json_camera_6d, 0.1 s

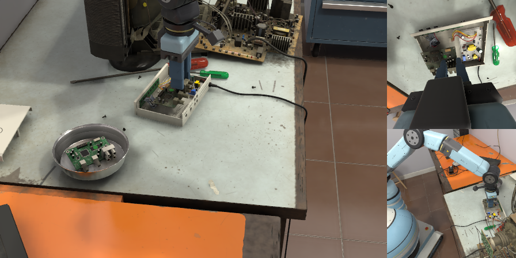R -29 -110 1302, 0 79 62, 38 -57 73, 24. Camera 1547, 0 -79 -62
{"arm": {"position": [-0.029, -0.110, 1.302], "rotation": [-0.924, -0.240, 0.299, 0.383, -0.567, 0.729], "gripper": 0.024}}

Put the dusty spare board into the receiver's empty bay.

{"arm": {"position": [-0.028, -0.101, 1.310], "rotation": [-0.924, -0.240, 0.299, 0.383, -0.567, 0.729], "gripper": 0.000}}
